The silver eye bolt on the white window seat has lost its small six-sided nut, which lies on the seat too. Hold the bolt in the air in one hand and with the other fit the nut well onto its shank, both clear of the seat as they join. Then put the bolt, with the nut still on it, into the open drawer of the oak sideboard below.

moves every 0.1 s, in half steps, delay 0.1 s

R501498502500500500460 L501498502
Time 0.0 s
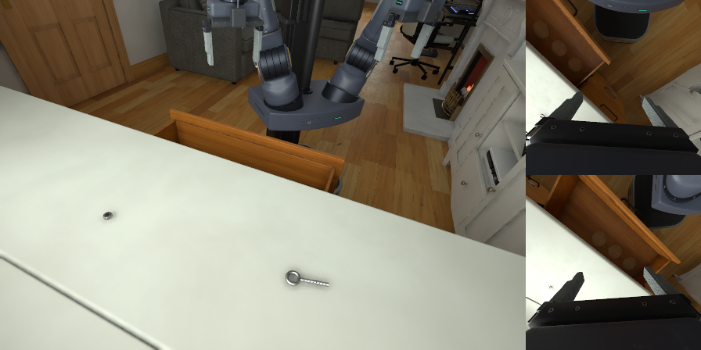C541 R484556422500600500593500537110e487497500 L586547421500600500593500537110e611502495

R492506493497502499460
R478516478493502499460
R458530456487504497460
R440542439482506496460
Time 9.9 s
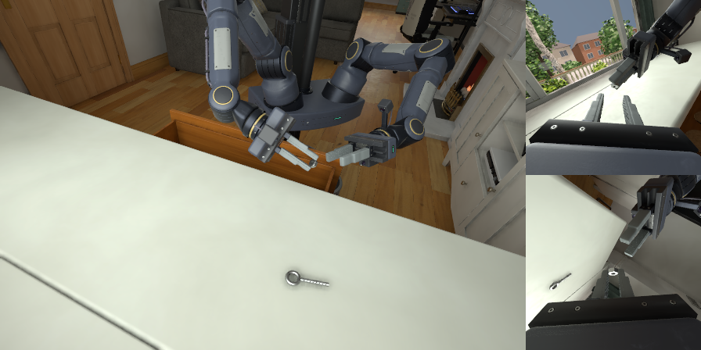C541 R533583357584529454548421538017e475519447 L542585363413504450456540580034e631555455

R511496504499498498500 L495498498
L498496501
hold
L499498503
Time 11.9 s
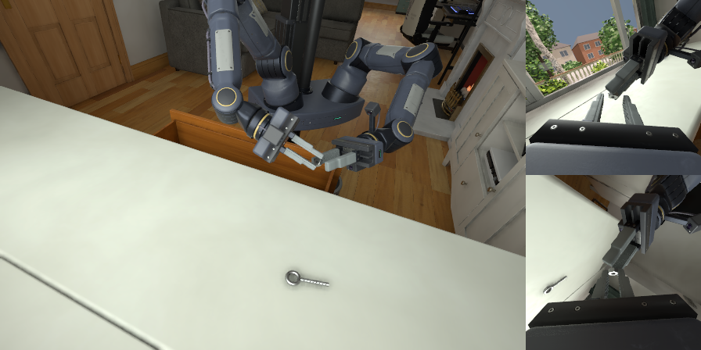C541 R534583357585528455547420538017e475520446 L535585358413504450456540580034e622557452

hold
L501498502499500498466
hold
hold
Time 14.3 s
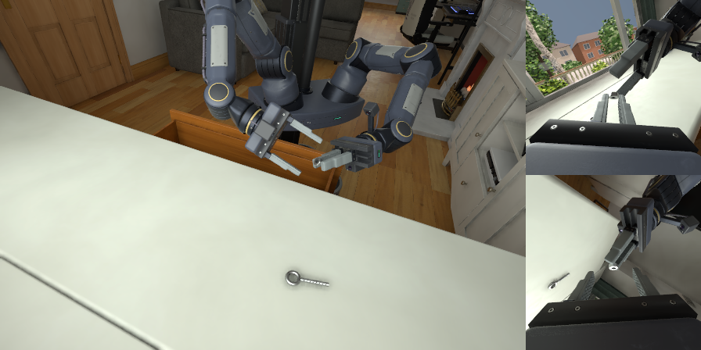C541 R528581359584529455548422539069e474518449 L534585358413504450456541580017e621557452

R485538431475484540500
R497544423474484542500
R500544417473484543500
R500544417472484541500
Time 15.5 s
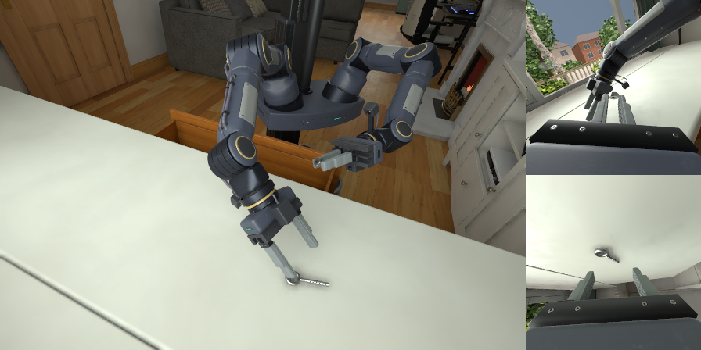C541 R525610314560566454562499579069e494551418 L534585358413505450456541580017e621557452

R506506499
hold
hold
R501498502
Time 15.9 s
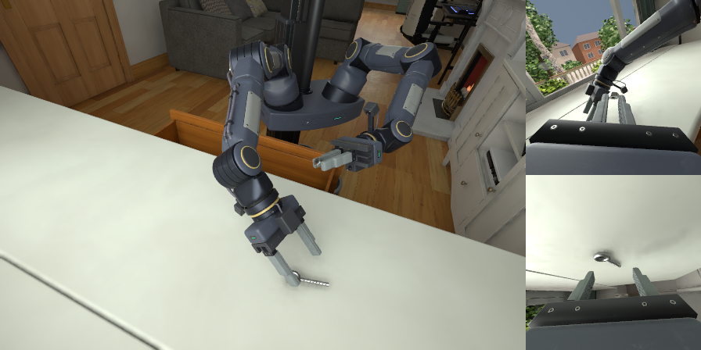C541 R527612313560566454562500579069e495554416 L534585358413505450456541580017e621557452

R503500501500500500504
R506506495498502501500
R512512487
R512518487500502500500
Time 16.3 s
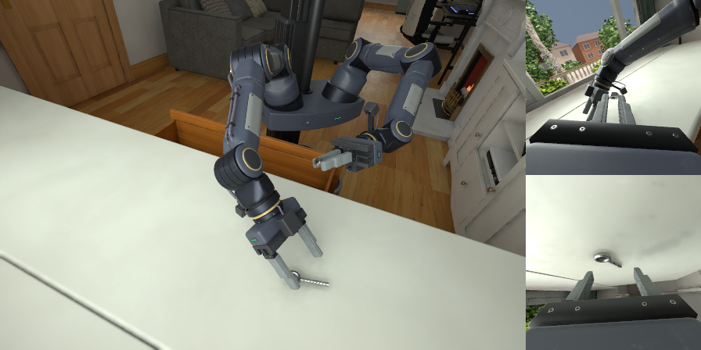C541 R528613312559565453562500578073e496555416 L534585358413505450456541580017e621557452

R506522490500502500500
R503516496
R501510502
R502504504
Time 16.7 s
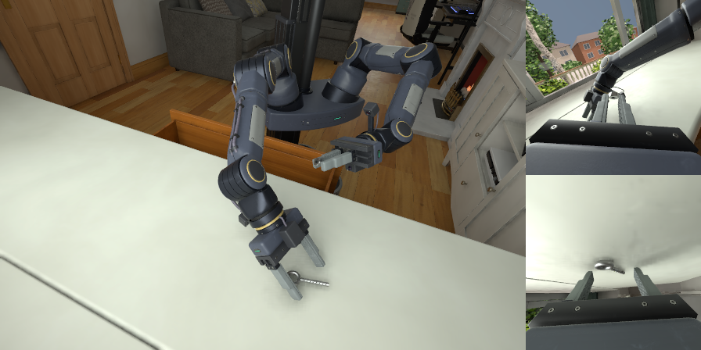C541 R529618309559566452563500578073e498561414 L534585358413505450456541580017e621557452

hold
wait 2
R499498503
R499498503500500500460
R502498504500500500460
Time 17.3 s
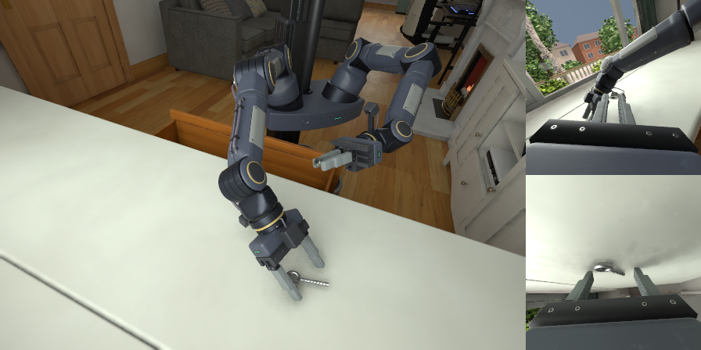C541 R529618309559565452563500578073e498561414 L534585358413505450456541580017e621557452

R504498503500500500460
hold
R502498504500500500460
R500496504500500500460
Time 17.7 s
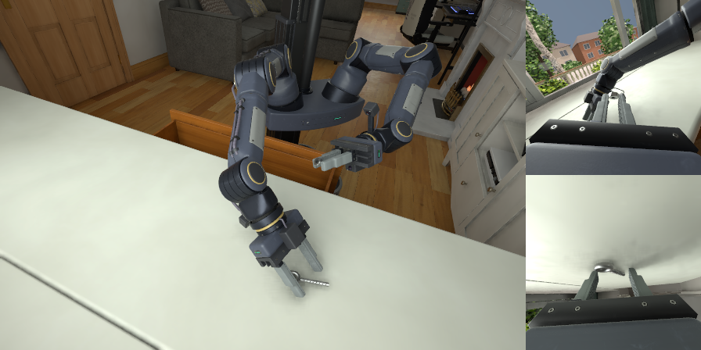C541 R529619309559566453563500578041e498561414 L534585358413505450456541580017e621557452

R500496504500500500466
hold
hold
hold
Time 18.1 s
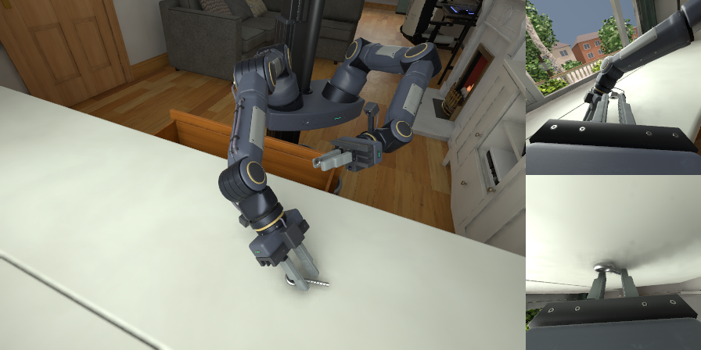C541 R529618310559566453563500578019e498561414 L534585358413505450456541580017e621557452

hold
hold
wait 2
R502500504
hold
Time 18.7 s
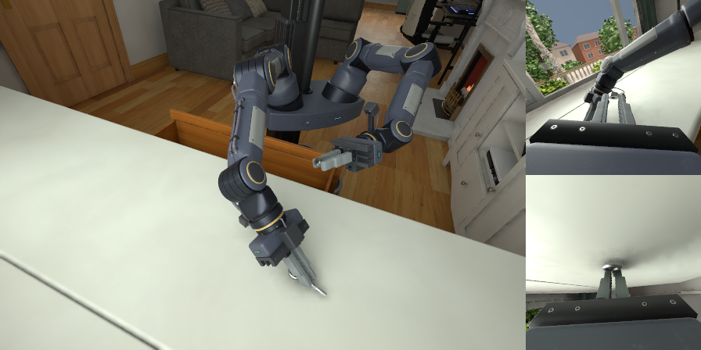C541 R529618310559565452563500578006e498561414 L534585358413505450456541580017e621557452

hold
hold
R496476509 L511504512503500496500
R492454520500498500500 L520512526506502490500
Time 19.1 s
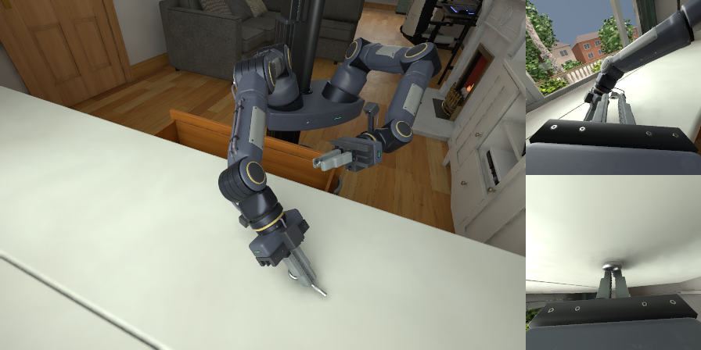C541 R529618310559566453563499578006e497560414 L535586358413506450457541580017e622556452

R496434549499486498500 L534520541512504483500
R503440581502472495500 L541528551518506478500
R513458605503458492500 L545532553519506475500
R523476621502450490500 L546532555518506473500
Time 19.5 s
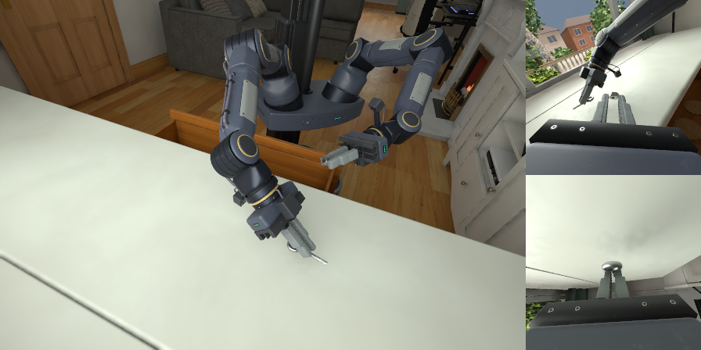C541 R529607322566564461552498585006e492548419 L541590366414521454464538585017e626548456

R527484628504446489500 L548532554518506473500
R527484628504446489500 L548532554519506475500
R526484626504446489500e485478519 L544534556519506475500
R524484622504448489500e490480516 L535530552517504476500
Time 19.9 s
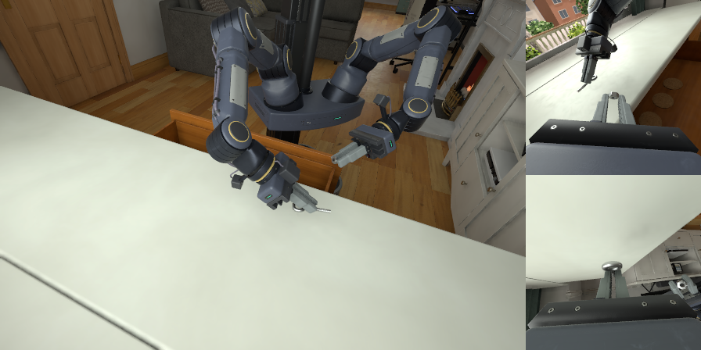C541 R534604348580559490517494598006e484540426 L551598377418542461474532591017e628536462

R519486609502454490500e493484513 L508522534512504483500
R514490585501464493500 L479514511504502491500
R509494558502476495500 L473508500
R506494538501484497500 L481502498500500500500
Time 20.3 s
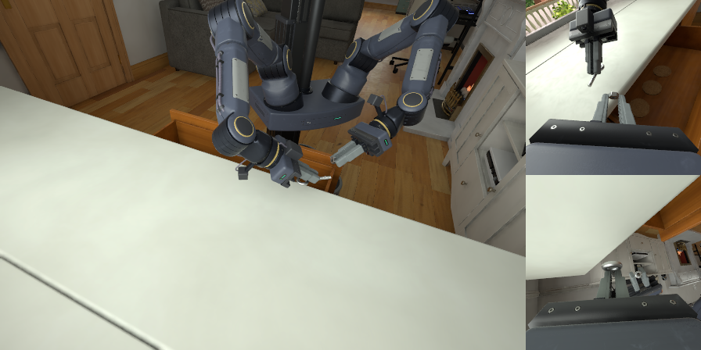C541 R538602368583554515487493599006e482535429 L551602383422553466479528594017e624530465

R503494519 L491500500
R504496507500496500500
L499498503500500500500
hold
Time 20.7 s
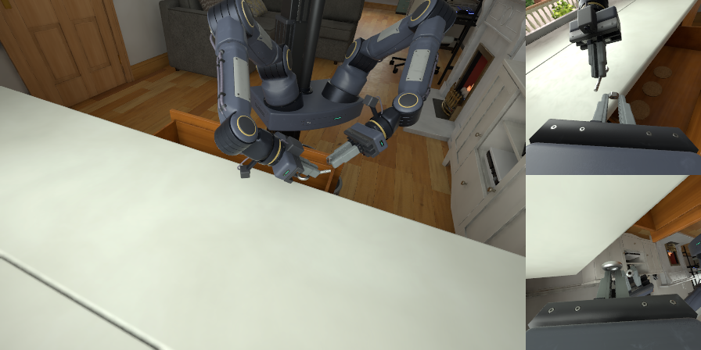C541 R538601371582553520481492598006e482534430 L550603382422553466479528594017e622531464

hold
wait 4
R500498500
hold
hold
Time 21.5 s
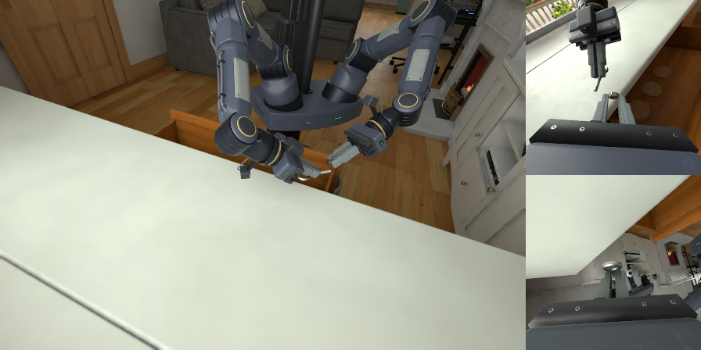C541 R538601371582553520481492598006e482535429 L549603382422553467479528594017e622531464

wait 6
L504498487
L505500470
L506502463
L505500466
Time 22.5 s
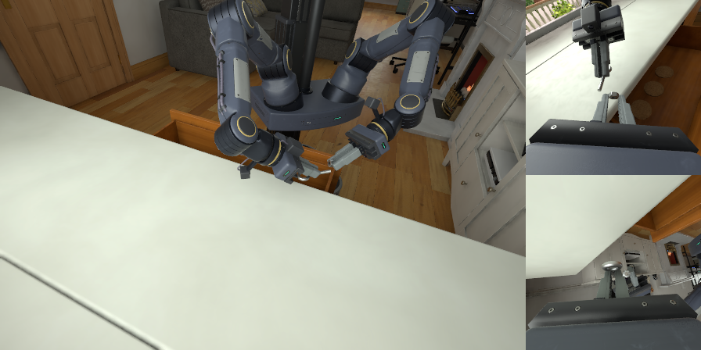C541 R538601371582553520481492598006e482535429 L550603378422553467479528594017e620534461

L505500475
L503500485
L502498495
hold
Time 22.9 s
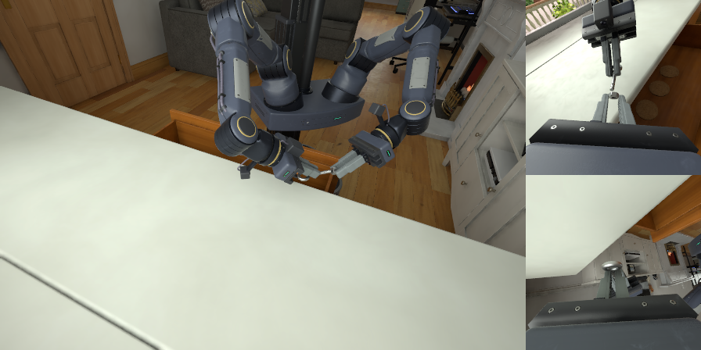C541 R538601371582553520481492598006e482535429 L551604373422553467479528594017e618536460

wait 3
L498498501
L493498499
L491496500
L494496501
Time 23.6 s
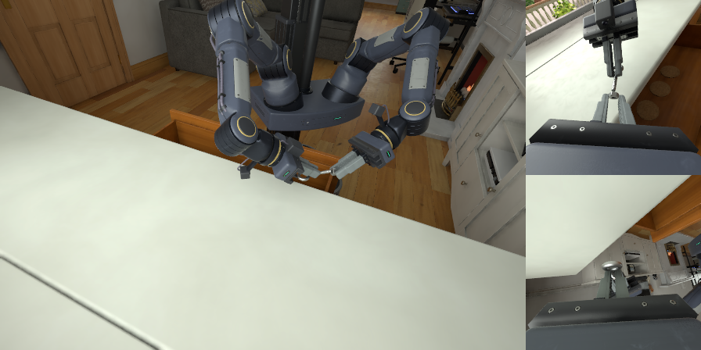C541 R538601371582553520481492598006e482535429 L550604373422553467479528594017e617537459

L496496502
L496496502
L498494501
R502498504 L498492501501500497500
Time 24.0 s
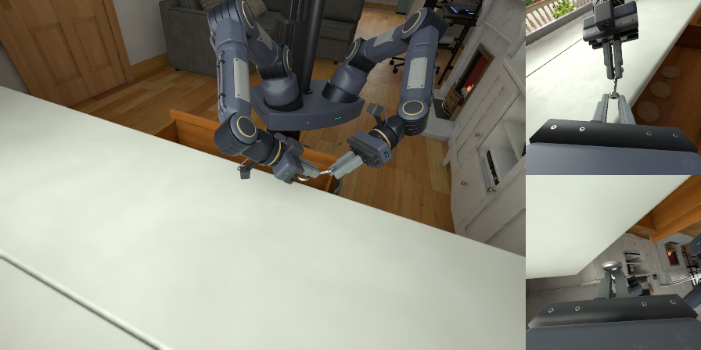C541 R538601371582553520481492598006e482535429 L549603372422553467479528594017e616537459

L498492501501500493500
L498494501501502484500
R501498502500500500500 L498494501504502478500
L496496502505502475500
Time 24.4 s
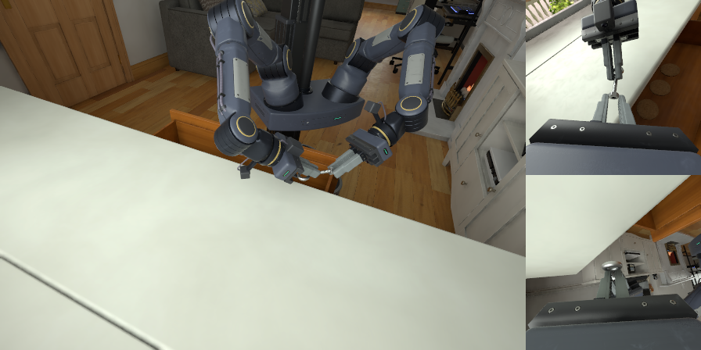C541 R538601371583553520482492598006e482535429 L548602372427560468483528594017e610534460

R502500504 L494498501503502476500
L494502501502500481500
L494502501501500488500
L496500502
